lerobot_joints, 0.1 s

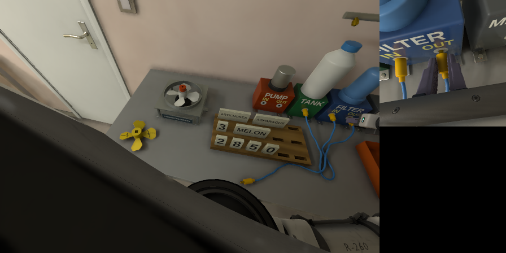R joints 70 88 -91 55 -69 51 -35, 884 -416 60, 65 14 -74, 21 -98 0, 16. Torso joints 636. Base. Camera 235 32 558, 52 26 -81, 44 -90 0
{"j1.pos": 69.6, "j2.pos": 87.6, "j3.pos": -91.1, "j4.pos": 55.2, "j5.pos": -68.8, "j6.pos": 51.2, "j7.pos": -34.9, "grip.pos": 15, "t1.pos": 636.3, "forward.pos": 0.0, "left.pos": 0.0, "turn_left.pos": 0.0}

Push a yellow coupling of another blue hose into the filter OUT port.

{"j1.pos": 67.6, "j2.pos": 87.0, "j3.pos": -90.4, "j4.pos": 52.5, "j5.pos": -68.5, "j6.pos": 50.6, "j7.pos": -36.1, "grip.pos": 0, "t1.pos": 636.3, "forward.pos": -0.1, "left.pos": 0.0, "turn_left.pos": 0.0}
